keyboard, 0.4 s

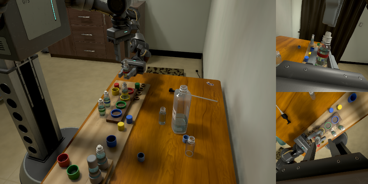R -68 340 787, 0 100 1, -67 0 -74, 41. L -66 431 789, -38 0 -92, -92 0 38, 29. Base. Camera 590, -1 55 84, 100 2 0

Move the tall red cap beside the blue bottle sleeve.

R> a11 f36 w28 q26 L> d30 w72 x10
